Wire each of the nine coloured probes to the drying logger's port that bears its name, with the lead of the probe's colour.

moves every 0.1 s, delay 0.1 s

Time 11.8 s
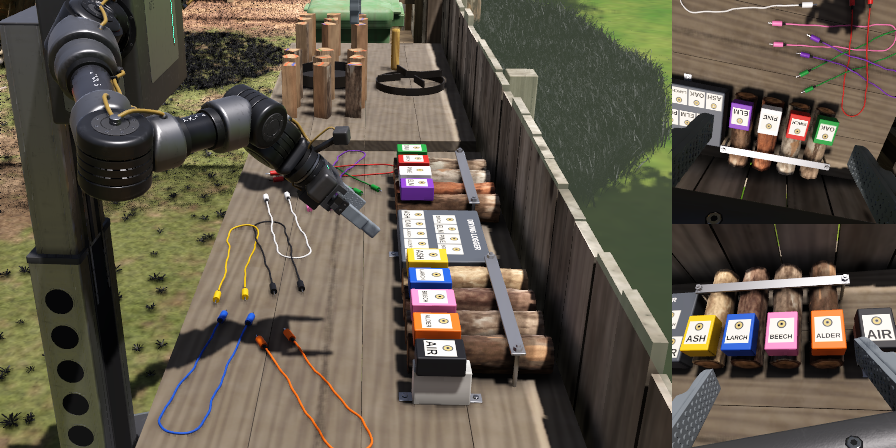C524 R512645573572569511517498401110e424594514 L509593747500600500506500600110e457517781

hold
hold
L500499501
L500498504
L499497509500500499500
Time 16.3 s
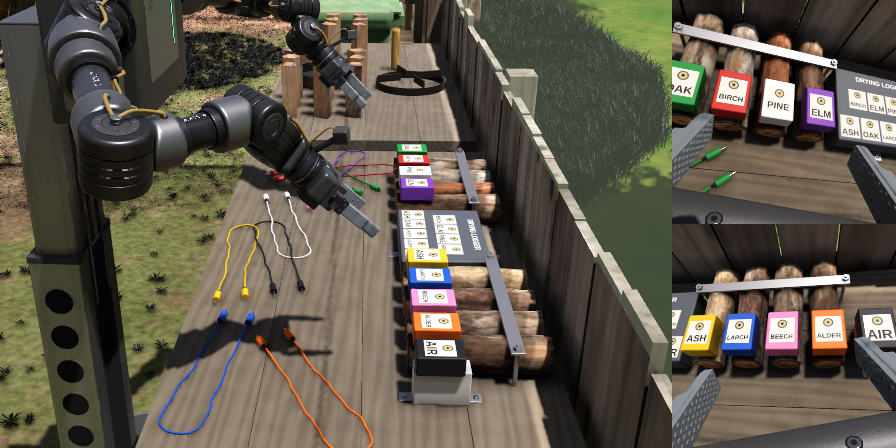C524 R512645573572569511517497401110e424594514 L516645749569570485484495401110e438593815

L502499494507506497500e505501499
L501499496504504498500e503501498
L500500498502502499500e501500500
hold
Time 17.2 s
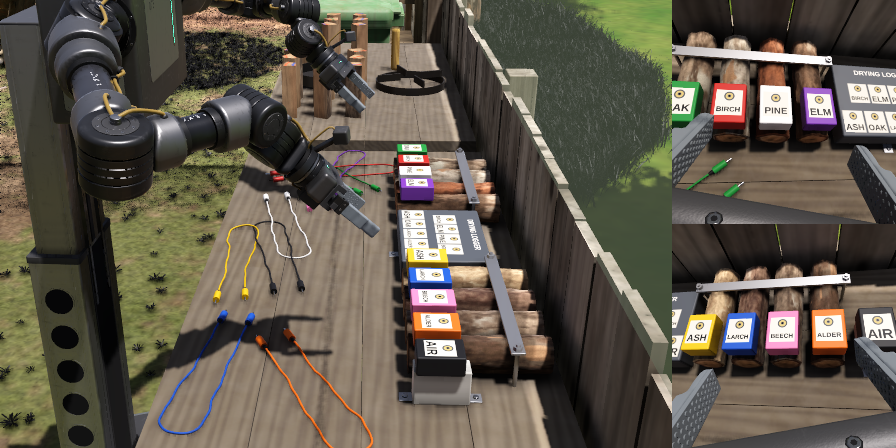C524 R510644572570570512518499402105e422592513 L515645745570569484478500402110e441594814

R480496487508494513460 L467514452483492511460
R479496485510493517460 L463516445479490514460
R478497485511493519460 L463516446478488517460
R477496485511493519472 L466515451478487519464
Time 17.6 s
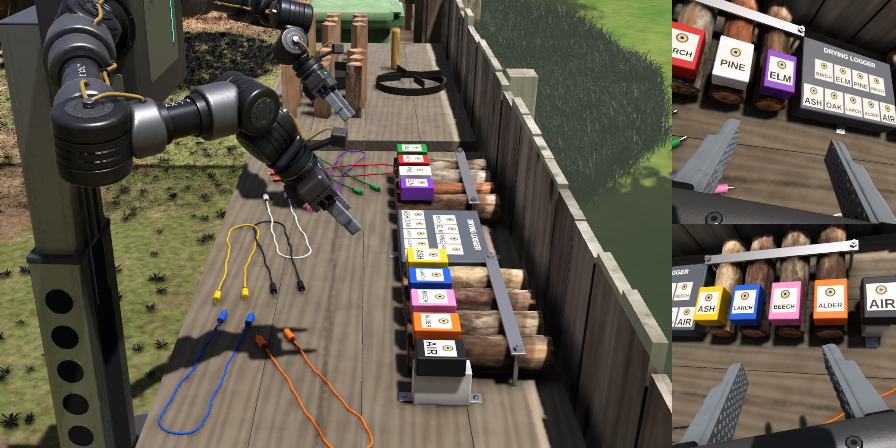C524 R502643567554580526524514404047e417586510 L502651725562574474492473404056e453600805

R476495485510494516500 L469513455480487520500
R478496487506496511500 L470513458481486521500e528505473
R482496490503498505500 L471512459482485522500e526503473
R490498494 L472511461484484523500e527497473
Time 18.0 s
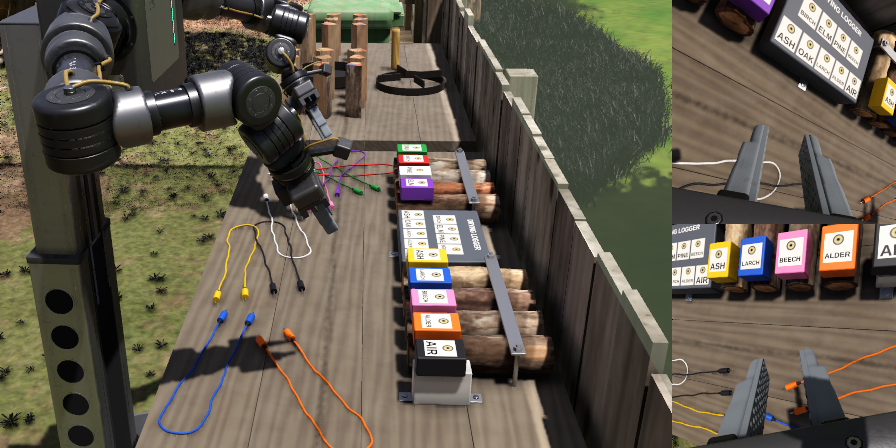C524 R493641561536585538527530408027e412582509 L490656707546580462520449416027e465603793

L474511462486484523500e526498471
L474511463488484524500
L473512462490483525500
L472511461493482525500
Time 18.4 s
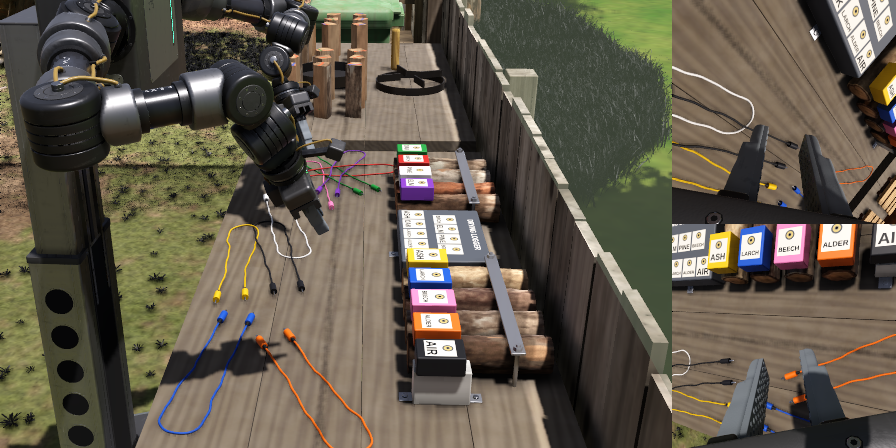C524 R492641560536585539527531409027e411582508 L479661692529585455555447435027e475603780

L471512458495481524500
L468513454497480524500e528497439
L466514452500479523500e528495432
L464515447502478521500e526490417
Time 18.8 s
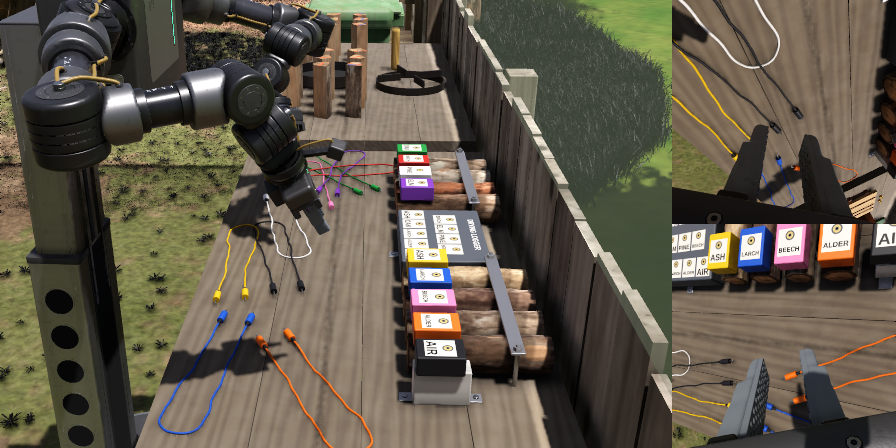C524 R492641560536585539527531409027e411582508 L467666674512589455584467457027e486604757

L461518443503478519500e516496409
L461521443504481515500
L459524444505483512500e493510412
L462527448504485509500e486510421
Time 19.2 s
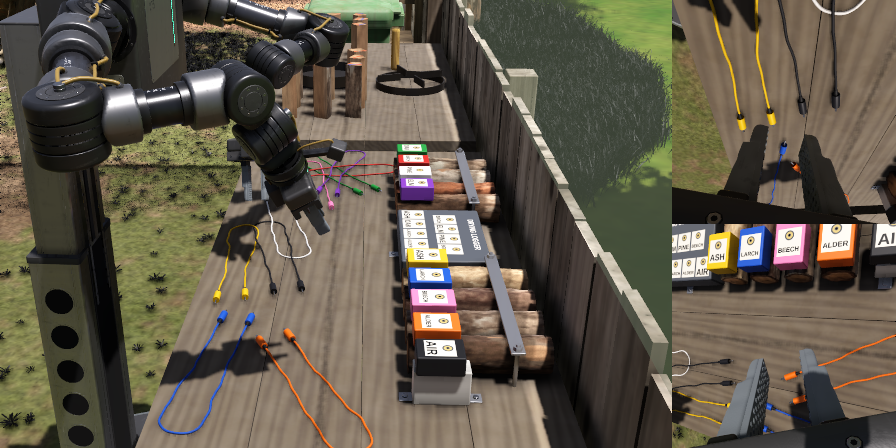C524 R492641560536585539527531409027e411582508 L451674651502592461598491483027e489605720

L467528453503487506500e481514435
L474524464502492504500
L482517476501496502500
L492508489500498501500
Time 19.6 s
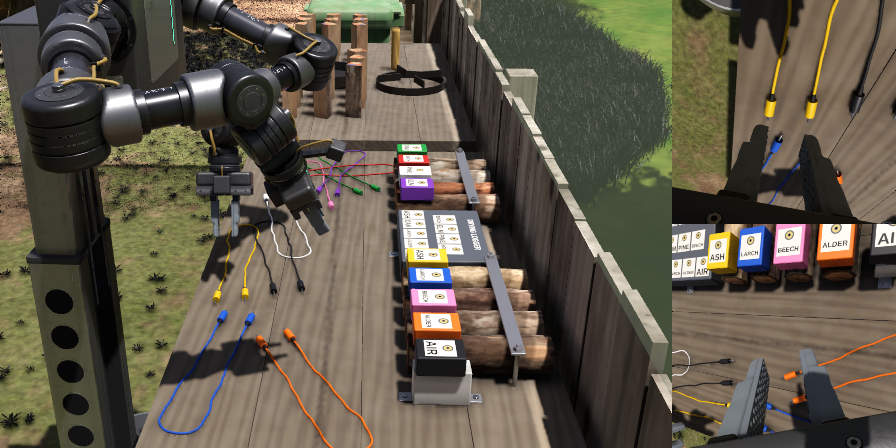C524 R492641560536585539527531409027e411582508 L439685634500594466600499498027e481611700

hold
L500500501
hold
hold
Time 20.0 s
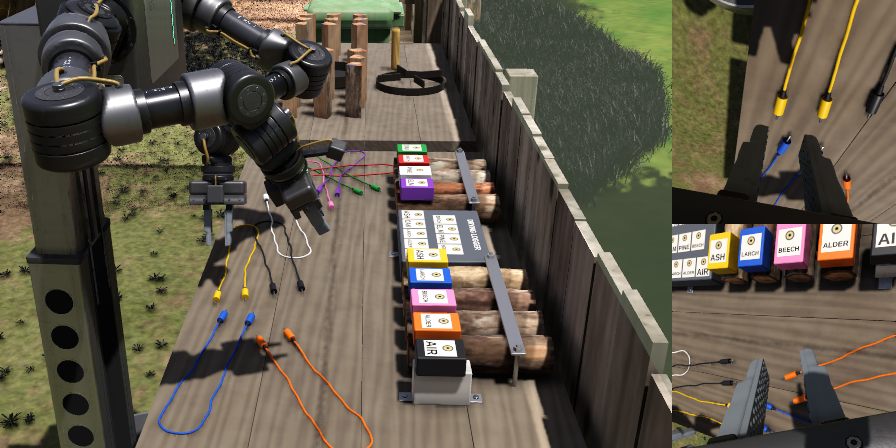C524 R492641560536585539527531409027e411582508 L438686632500594466600500499027e481612699

L500505497499500500500
L499511495496500500500
L498520491491500500500
L498527488486500500500
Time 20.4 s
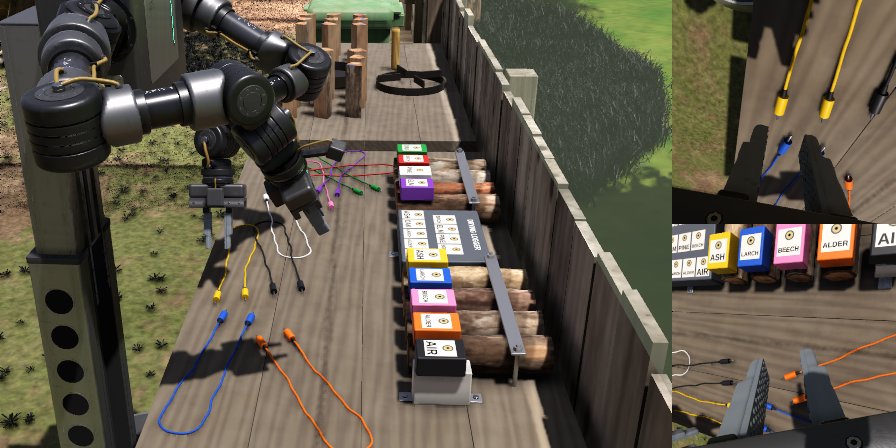C524 R492641560536585539527531409027e411582508 L437689630500593462600500499027e479617703

L498533486483499500500e485544546
L499535486483499500500e482540543
L500532487488500500500
L501526489493500500500
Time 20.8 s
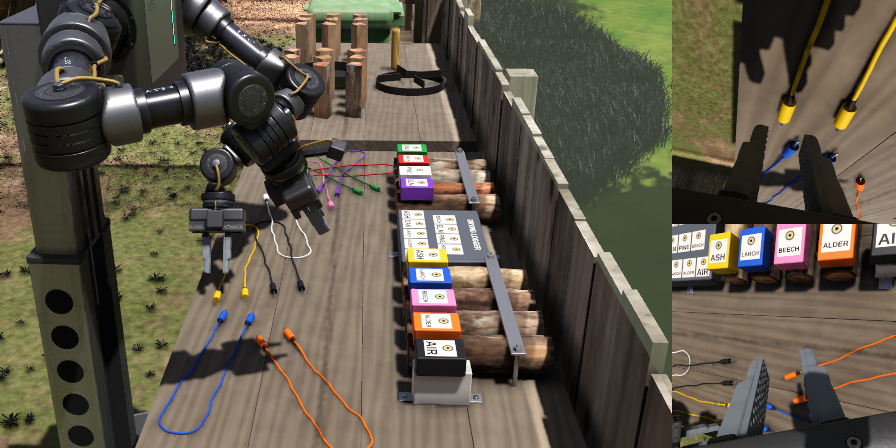C524 R492641560536585539527531409027e411582508 L437703625500583444600500499027e473633717

L500519492
L500514496
L500508499
L500505500500500500473
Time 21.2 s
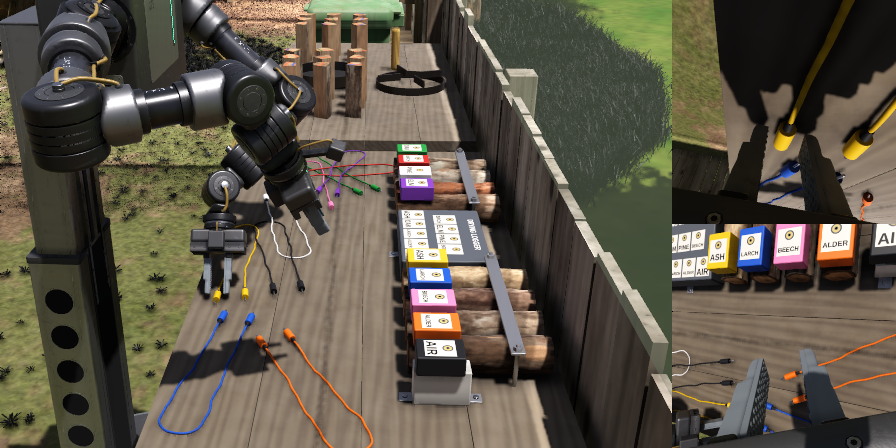C524 R492641560536585539527531409027e411582508 L437710622499581441600500499027e469636718

hold
hold
hold
hold
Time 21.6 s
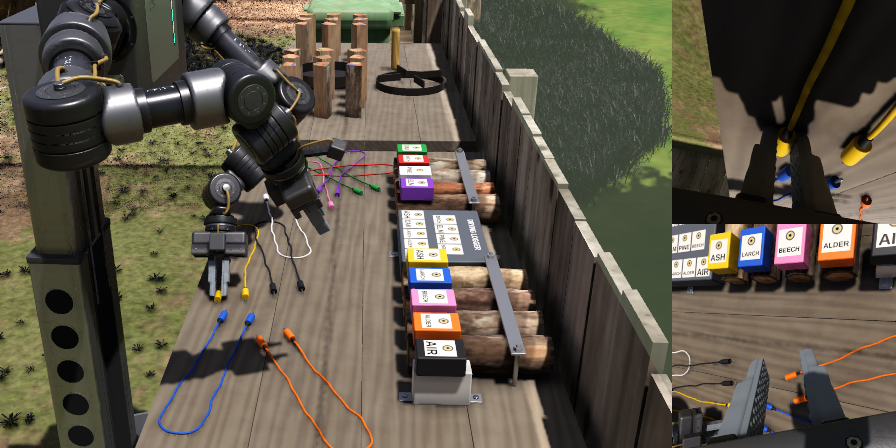C524 R492641560536585539527531409027e411582508 L437710622500581441600500500012e469636718

hold
hold
L499496500
L499490500
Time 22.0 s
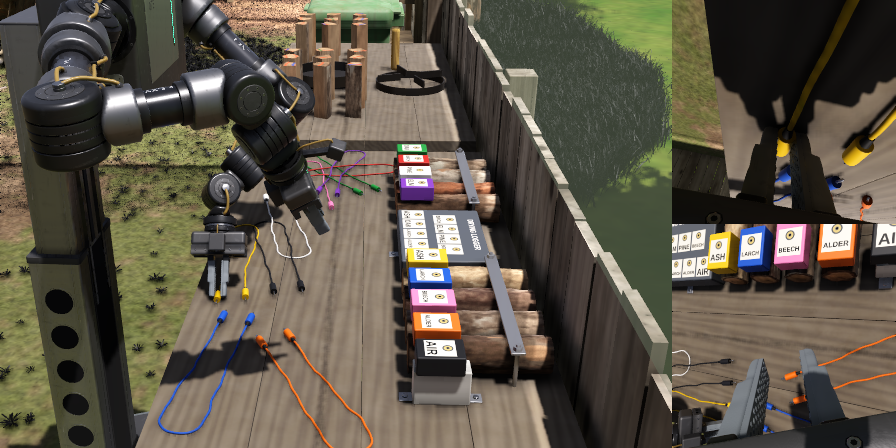C524 R492641560536585539527531409027e411582508 L437710622500581441600500499012e469636718

L500478500e509489497
L500468500e513484496
L499456500e516478493
L500447500500501499500e519472489
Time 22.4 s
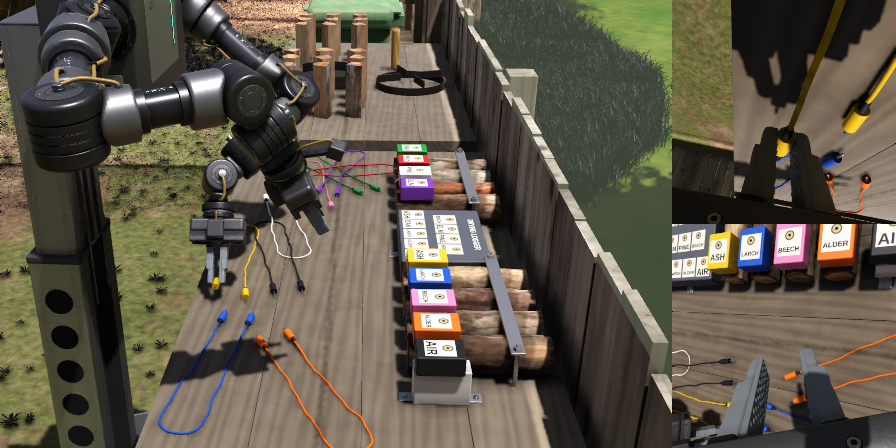C524 R492641560536585539527531409027e411582508 L437698622500581441600500499012e474631717

L505439500498504496500e523462487
L511438500497508492500
L522452502495513486500
L531471504493516481500
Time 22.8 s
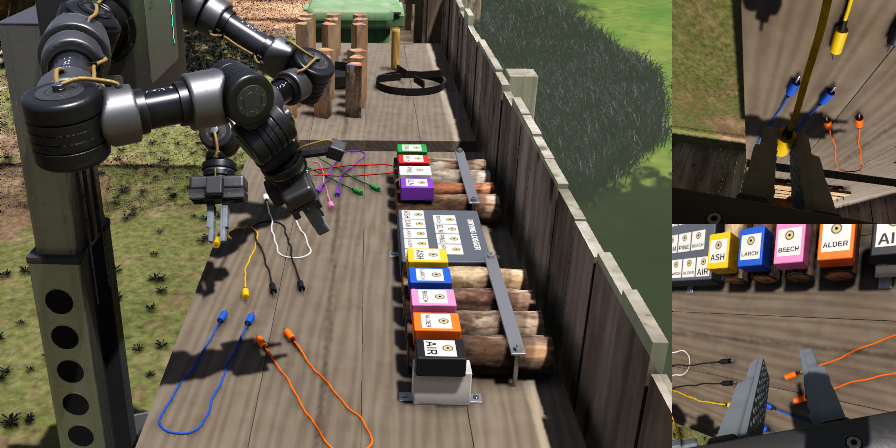C524 R492641560536585539527531409027e411582508 L441675622502578438599489489012e483615714

L538485509493517477500
L541491514494516474500
L543495518496515473500e504495542
L543496521499513472500
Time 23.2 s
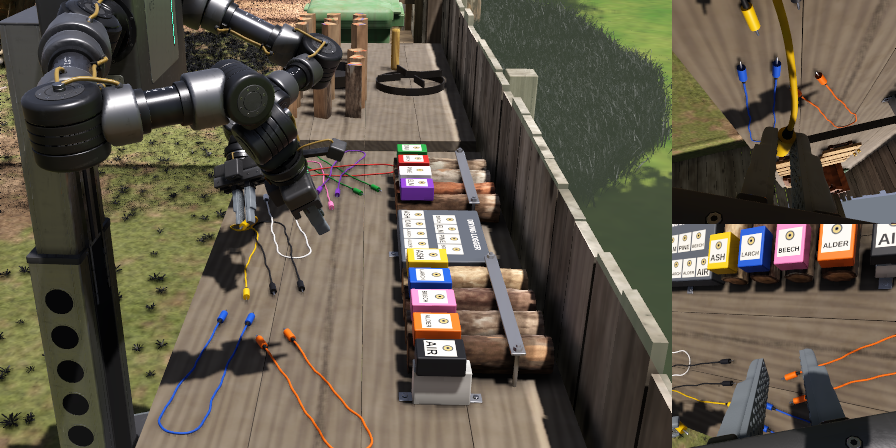C524 R492641560536585539527531409027e411582508 L457671627512571430585456470012e486613730

L544497525501512471500
L543499529504512471500
L543500533506511471500e498493538
L542500536508510471500e497491536
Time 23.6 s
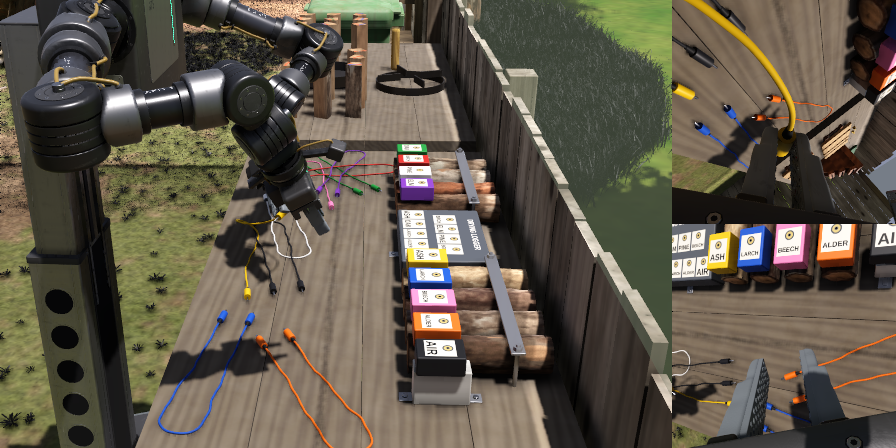C524 R492641560536585539527531409027e411582508 L475670638528566430555430455012e486610745

L541500540510509472500
L539501541512509473500
L538501544515508473500
L536501546516508474500e493490532
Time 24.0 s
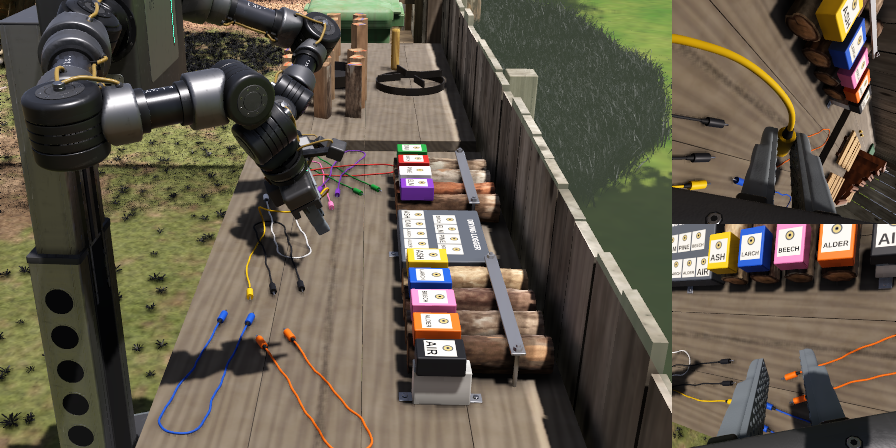C524 R492641560536585539527531409027e411582508 L491670655544563437520424438012e484607760

L533500548518508476500
L531500550519508477500
L529499551521507478500e489489531
L526499552522507479500e487491530
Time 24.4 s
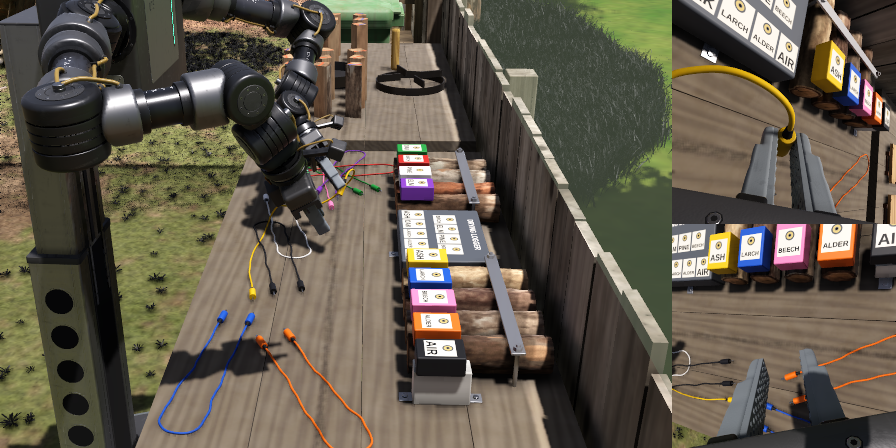C524 R492641560536585539527531409027e411582508 L504670675558562447490441420012e480602773

L524497553523507480500e481497533
L523497553524507481500
L520496553524507483500
L517495549523507485500
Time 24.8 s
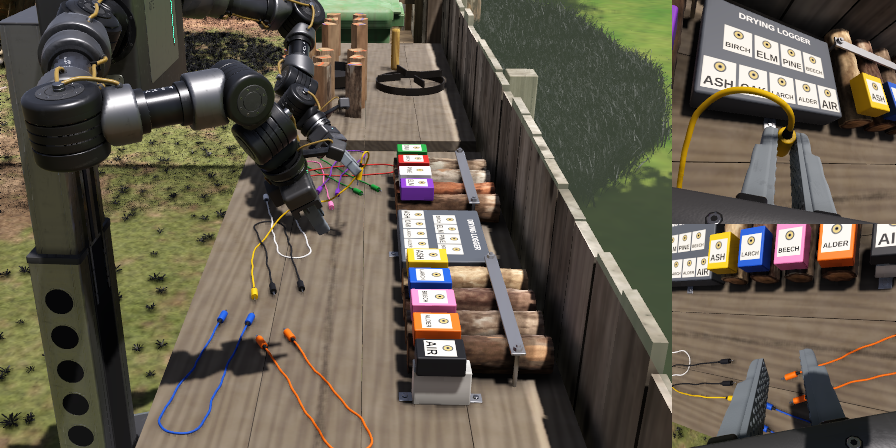C524 R492641560536585539527531409027e411582508 L513669696570560461470475408012e473599786

L513495541520505488500e481499524
L510496529515504491500e485501517
L505498516508502496500e491502509
Le497500503
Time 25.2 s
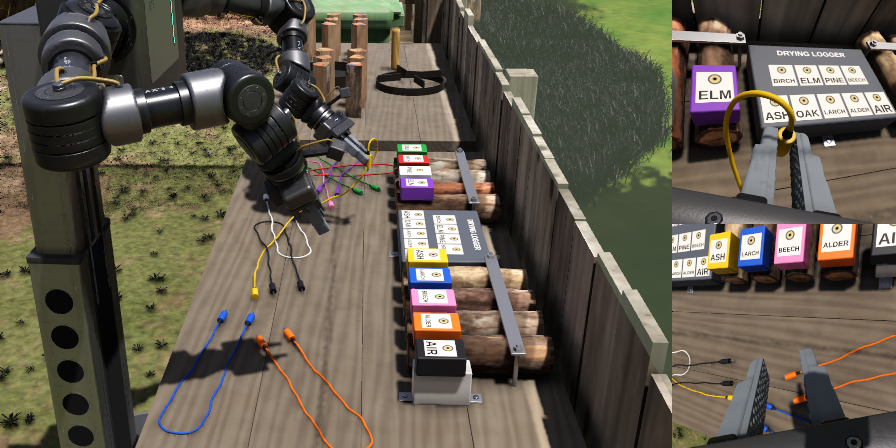C524 R492641560536585539527531409027e411582508 L517668709575559470463500407012e467598793

hold
hold
hold
hold
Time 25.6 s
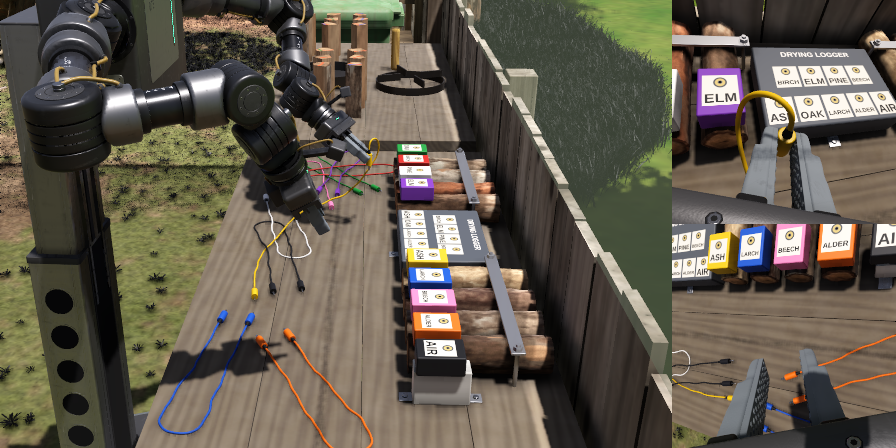C524 R492641560536585539527531409027e411582508 L517668709575559470463500407012e467598793

L500499500500500499500
hold
hold
L506500498
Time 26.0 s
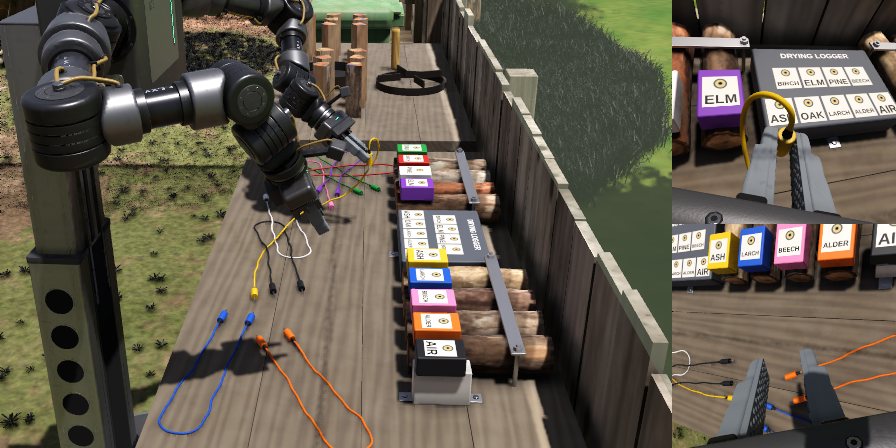C524 R492641560536585539527531409027e411582508 L517667709575558470463500407012e467599793

L514501496
L525501493
L533502491
L538510488e520495477
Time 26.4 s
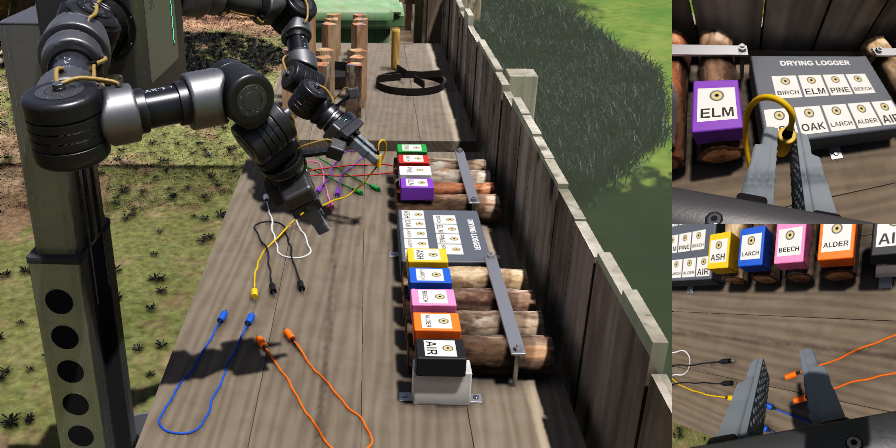C524 R492641560536585539527531409027e411582508 L526668707576558470463500407012e471597789

L538519487
L533529486
L527534487
L520533490
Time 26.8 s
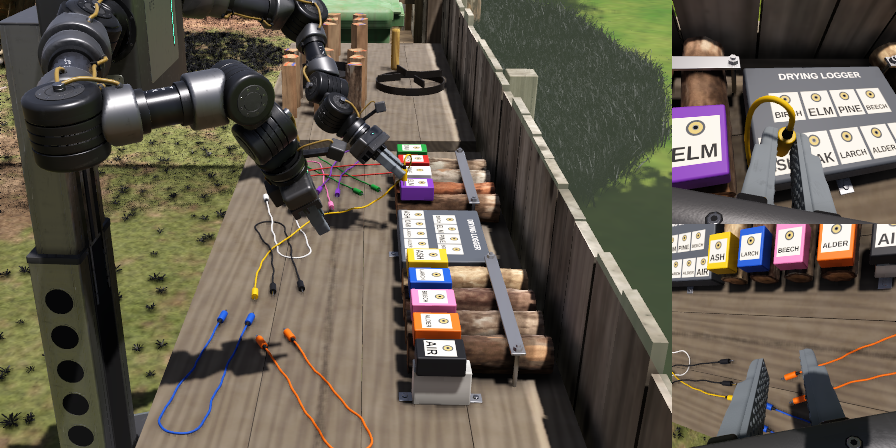C524 R492641560536585539527531409027e411582508 L540678701575558470463500407012e477601778

L516527492
L512520493
L509514495
L505509498
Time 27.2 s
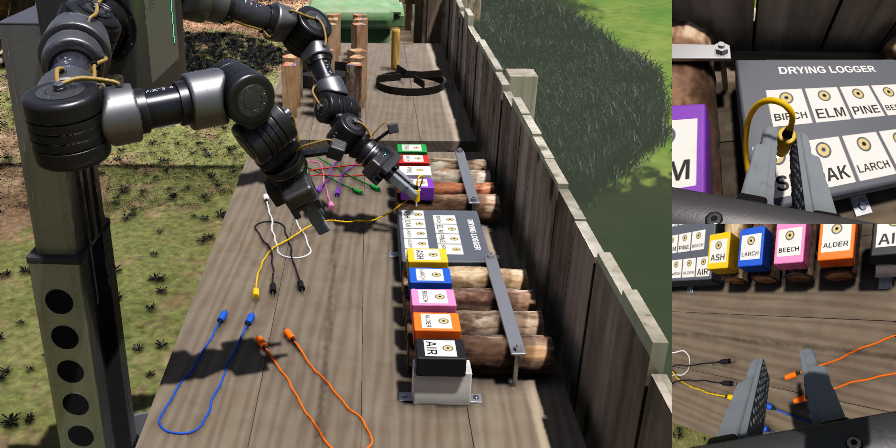C524 R492641560536585539527531409027e411582508 L545687699575558470463500407012e479607771

L501506499
L500504500
L499504500
L500504501
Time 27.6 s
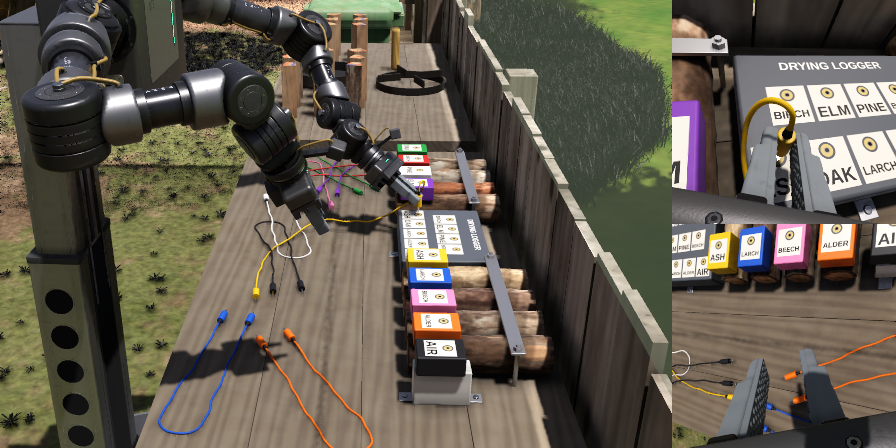C524 R492641560536585539527531409027e411582508 L546690698575558470463500407012e479609770

L500505500
L500506500
L499506500
hold
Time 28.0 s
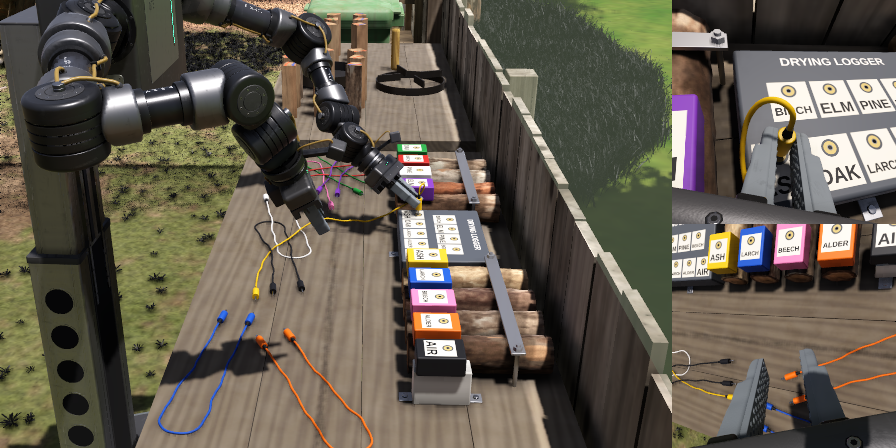C524 R492641560536585539527531409027e411582508 L546692698575558470463500407012e478610769

L500502501
hold
hold
L500505501
L500509501
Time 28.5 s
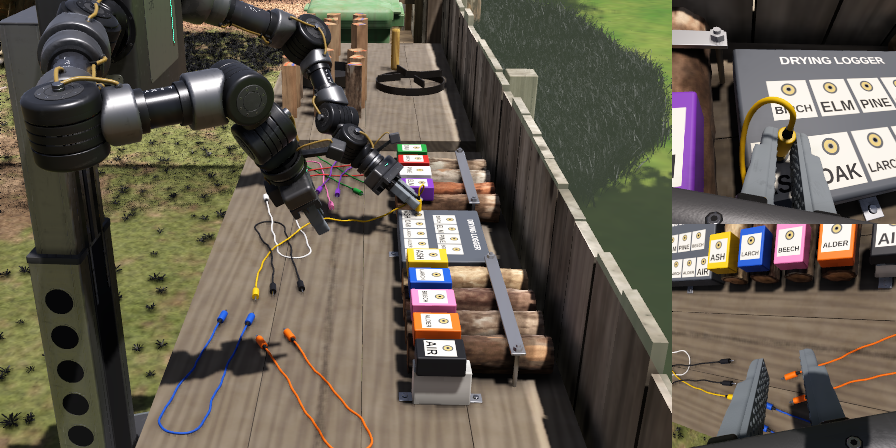C524 R492641560536585539527531409027e411582508 L546692698576558470463500407012e478611769

L500511501
L500512501
L500515501
L500517501
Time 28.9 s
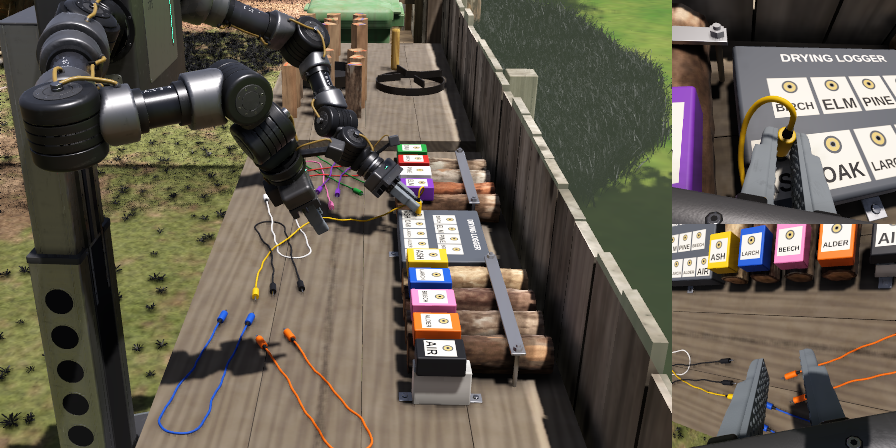C524 R491641560536585539527531409027e411582508 L546694698576557469463500407012e478613768

hold
hold
L500509501
L500506501
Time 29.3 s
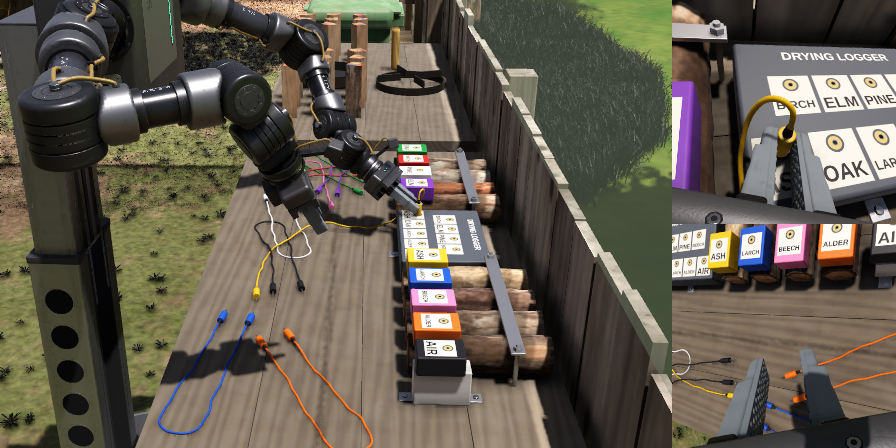C524 R491641560536585539527531409027e411582508 L546695698577556469463500407012e478614767

L500502501e503494500
L500500501
L500499501
hold
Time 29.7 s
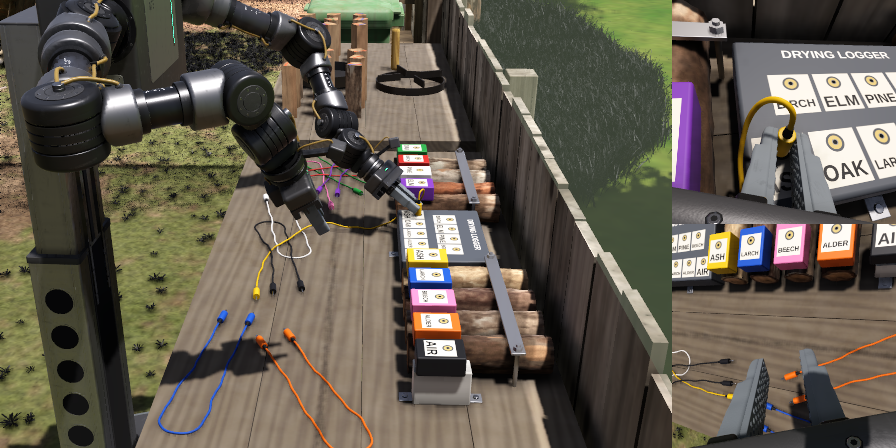C524 R492641560536585539527531409027e411582508 L546695698576558470463500407012e478612768

hold
L500499501500499500515
hold
hold
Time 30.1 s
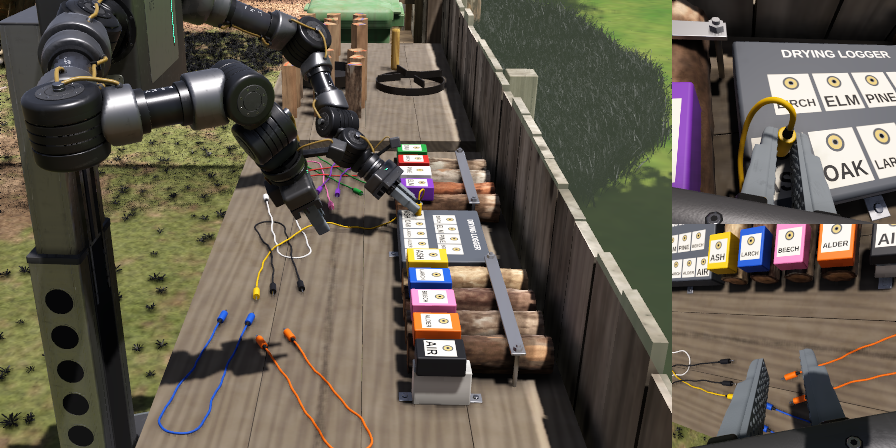C524 R492641560536585539527531409027e411582508 L546695698576558470463500407014e478612767

hold
hold
hold
L498499500
L494496502
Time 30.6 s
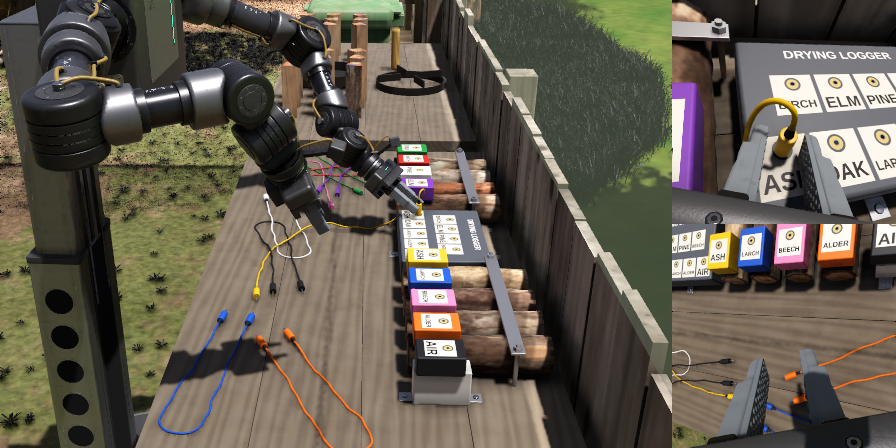C524 R492641560536585539527531409027e411582508 L546694698576558470464500407027e478612768

L490491504
L485486506
L481478508
L478469509499499502500
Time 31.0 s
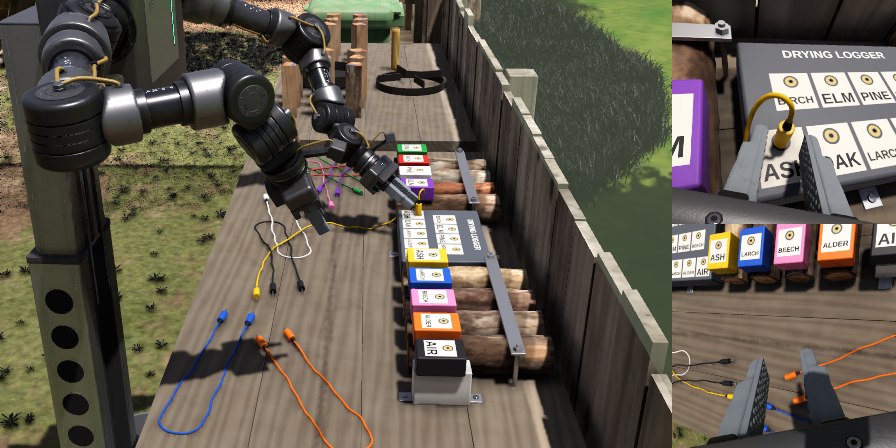C524 R492641560536585539527531409027e411582508 L541690700576558471464500407027e477608774

L475458507495497505500e494472529
L473448503490493509500e494467529
L466451493485490514500e498469518
L457465478483487517500
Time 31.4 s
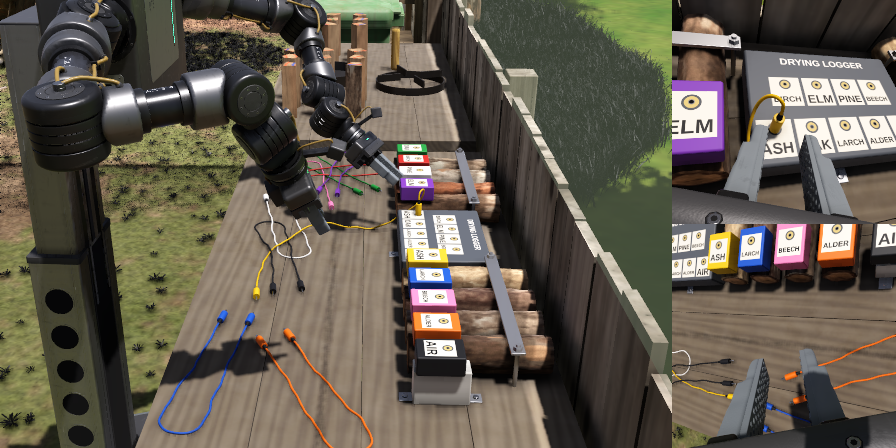C524 R492641560536585539527531409027e411582508 L531673702572562470470489405027e475597784

L453483467482485519500
L456496463482483520500
L462504465483482521500
L465506468484482521500e523496458
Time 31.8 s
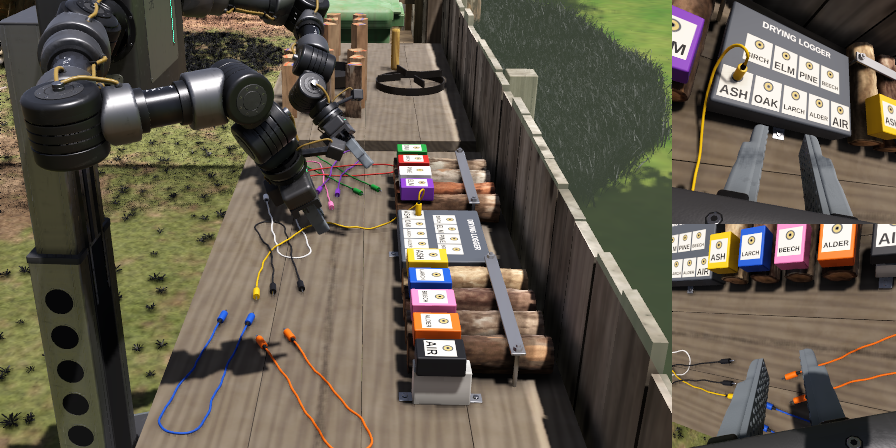C524 R492641560536585539527531409027e411582508 L513666690562571467497460408027e481595775

L467505471485481521500
L468505473486481521500
L469504473487480521500
L470505473488479521500
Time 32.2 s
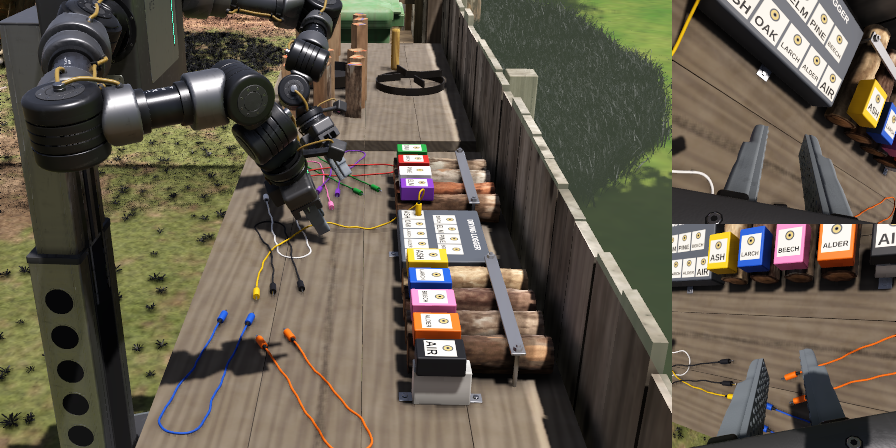C524 R492641560536585539527531409027e411582508 L500668678549580465532446422027e488594759

L470504474489479521500
L470505474490478521500
L469504473491478521500
L468504472492478521500
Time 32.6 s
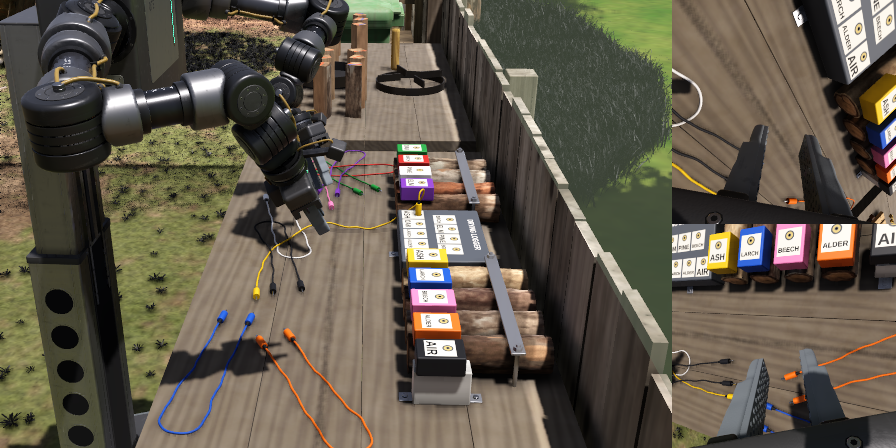C524 R492641560536585539527531409027e411582508 L488670668536587465568450445027e491594744

L466505471493477521500
L464506469494477521500e501505461
L460508465495477521500
L456512461496477521500
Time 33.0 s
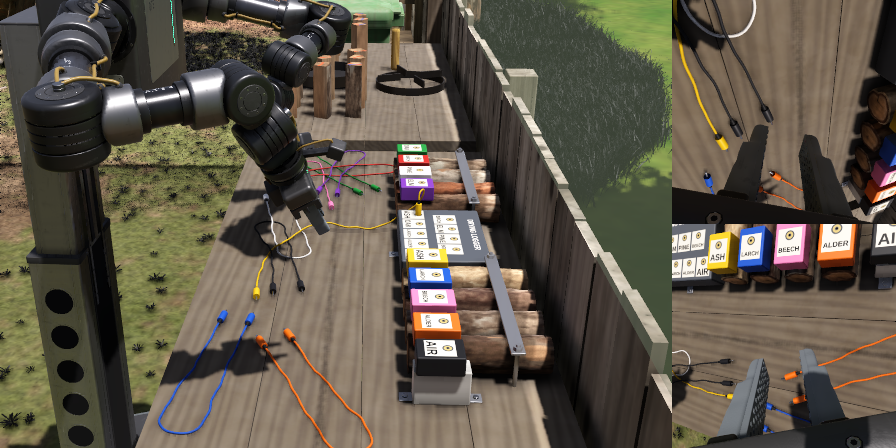C524 R492641560536585539527531409027e411582508 L474672655521592465592470475027e492597728

L454518459497478519500
L454526459498479517500
L461528467499484513500
L471524476499491508500
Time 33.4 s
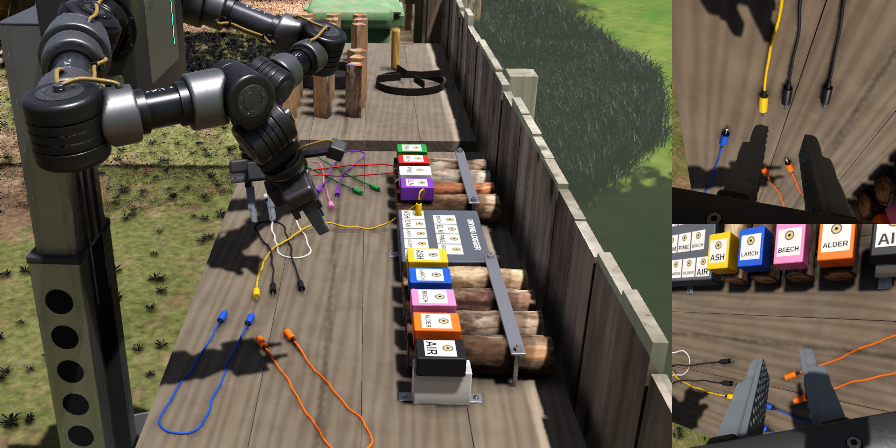C524 R492641560536585539527531409027e411582508 L456681639507594466600494505027e485609710

L484515487499496504500
hold
L499502500
hold
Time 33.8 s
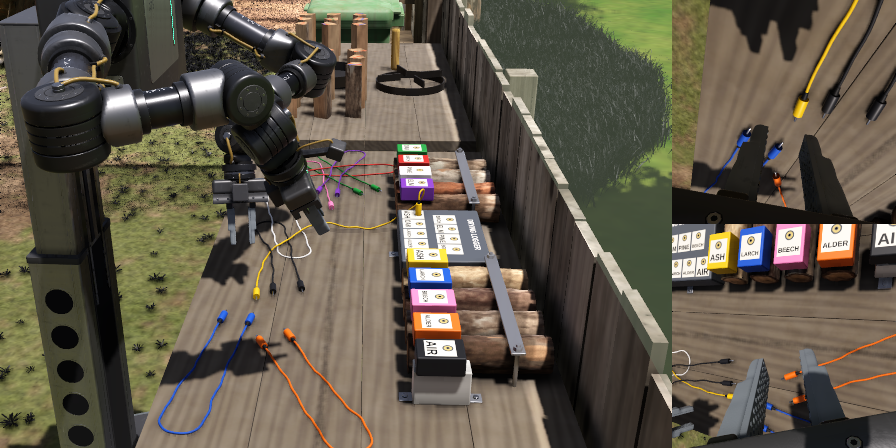C524 R492641560536585539527531409027e411582508 L450686634504594466599500511027e483613707

L500500500
hold
L502504498499500500500
L504511496496500499500
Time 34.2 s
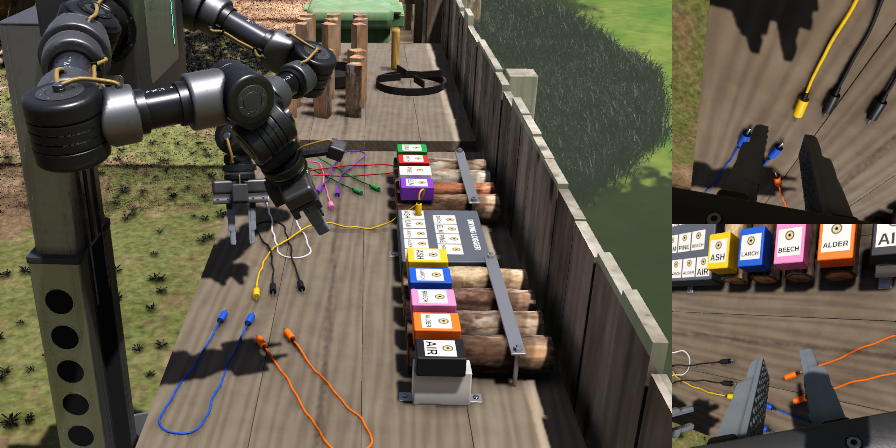C524 R492641560536585539527531409027e411582508 L450686634504594466599500511027e483614707

L507521493491501499500e494522526
L510528491486502499500e490531540
L512532489483502499500e485536546
L513534489483501498500e481536541
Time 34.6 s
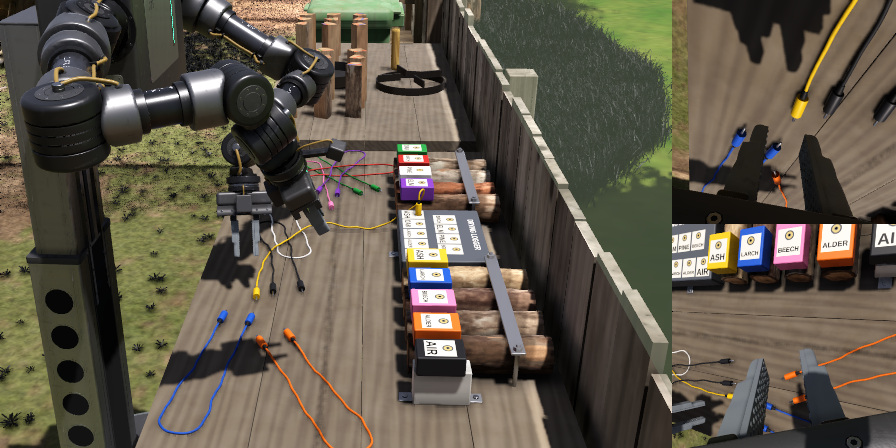C524 R492641560536585539527531409027e411582508 L453695630504589454600500509027e479625720

L511531490488500498500e483527524
L507527491494500498500
L503520492
L501514495499500500500
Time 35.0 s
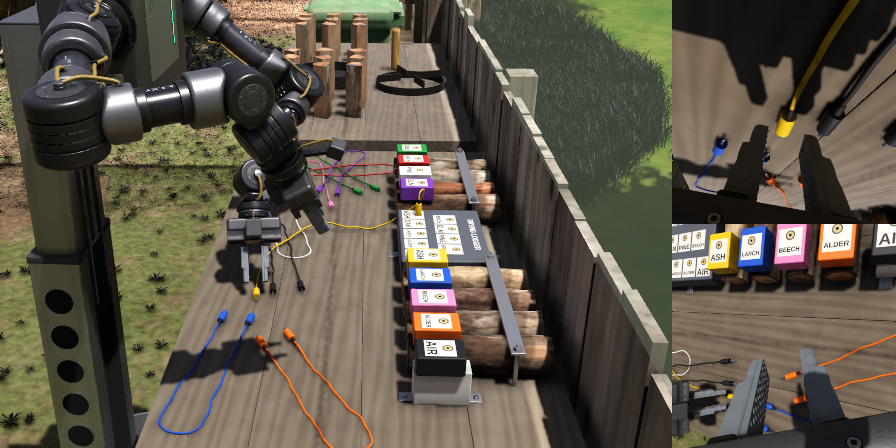C524 R492641560536585539527531409027e411582508 L457707626506582442600499508027e473633725

L500508498
L500505500499500500473
hold
hold
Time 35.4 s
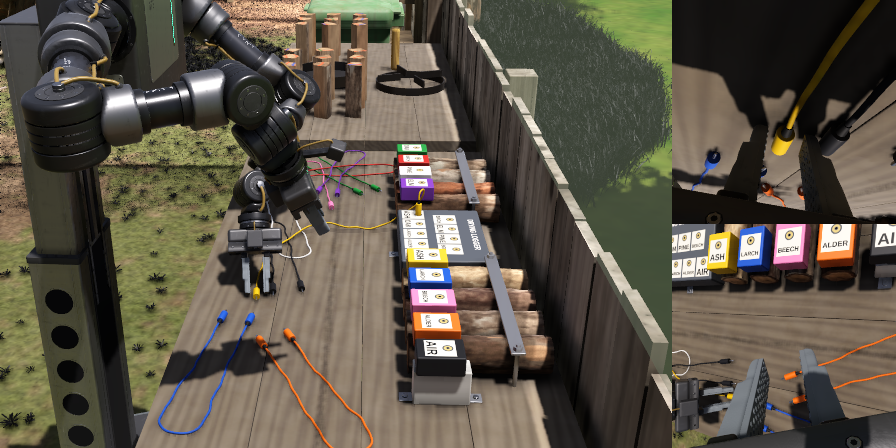C524 R492641560536585539527531409027e411582508 L456710625505581441600500508015e472635725

hold
hold
hold
hold
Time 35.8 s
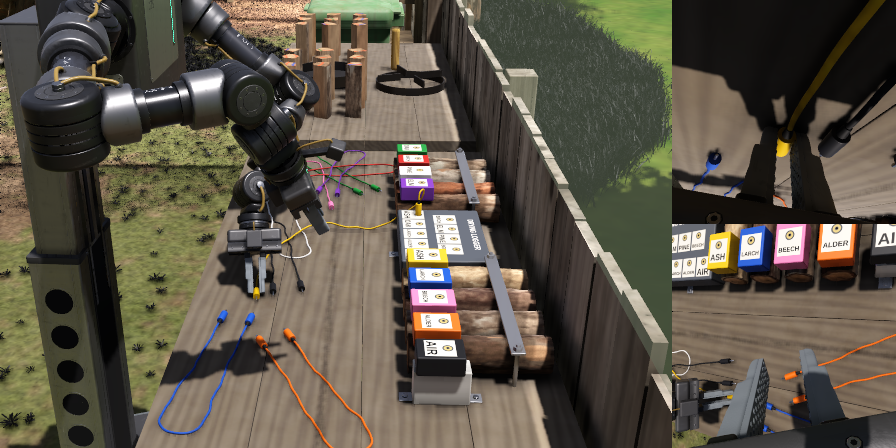C524 R492641560536585539527531409027e411582508 L457710625505581441600500508012e472635725

L500496500
L500489500
L500477500
L500468500e513483499
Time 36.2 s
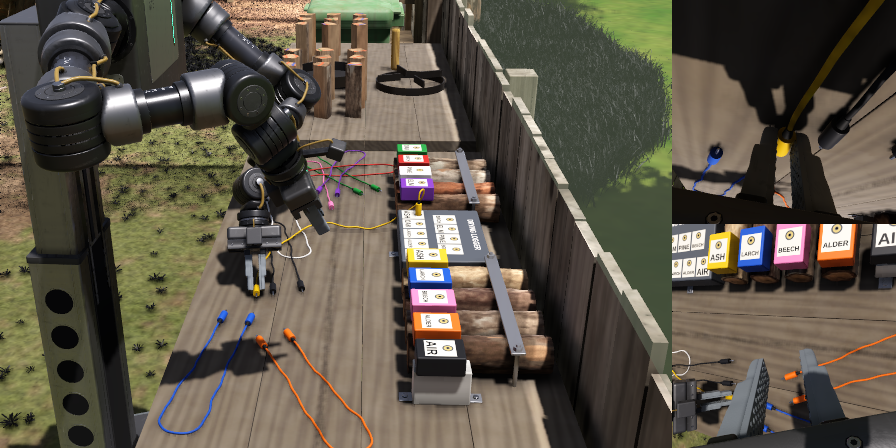C524 R492641560536585539527531409027e411582508 L457706625506581441600499509012e473633726

L500457500e518476497
L500448500500501500500e520471494
L504440498500504496500e522464490
L509440496500508491500e523458487
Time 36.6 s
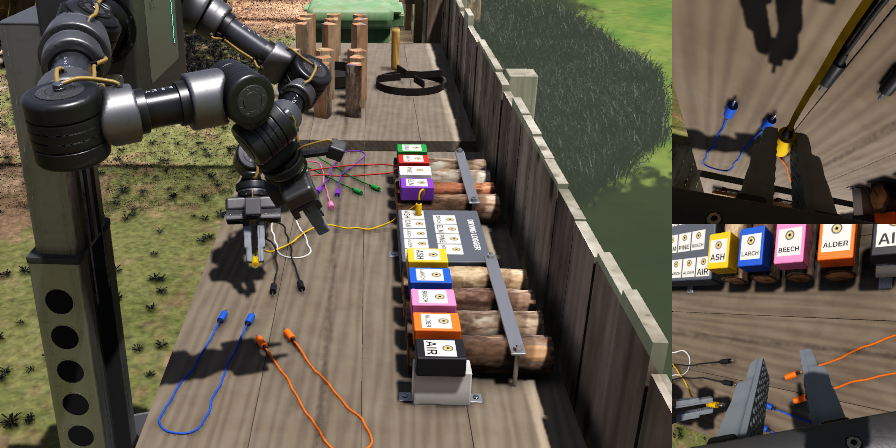C524 R492641560536585539527531409027e411582508 L457686625506581441600497507012e481622724

L516454493499512484500e518463488
L521472492499516478500e513472493
L525485493500517475500
L526491494501517475500
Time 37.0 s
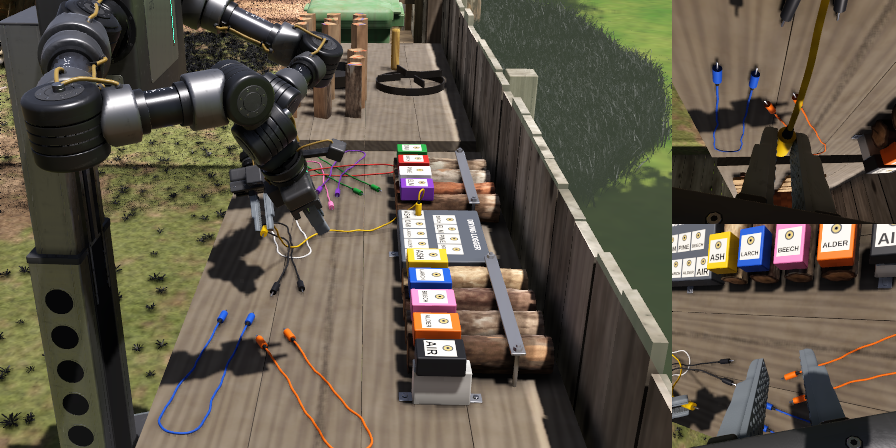C524 R492641560536585539527531409027e411582508 L465673623516577439595470487012e487609721

L527494496503517474500
L527494497504516474500
L526494498506516474500
L527494499507515474500e506479494
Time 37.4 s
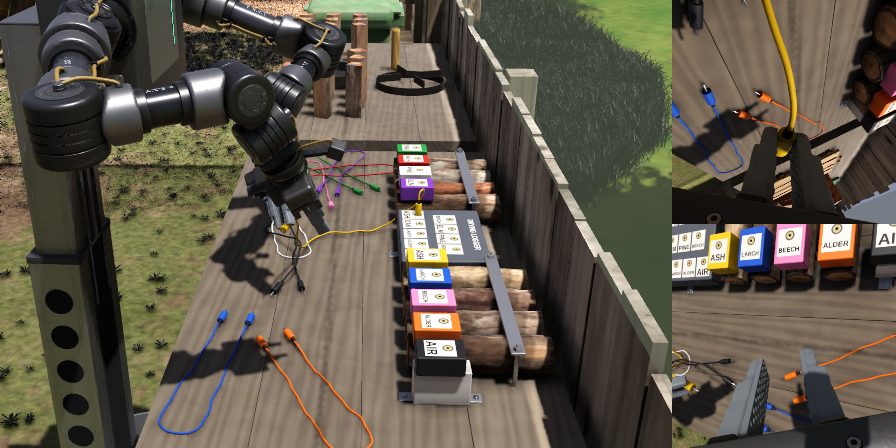C524 R492641560536585539527531409027e411582508 L476670621528573438573442464012e489604720

L528495501508515474500e506477493
L527495503509514475500e505477492
L527495504511514475500
L527494505512513475500
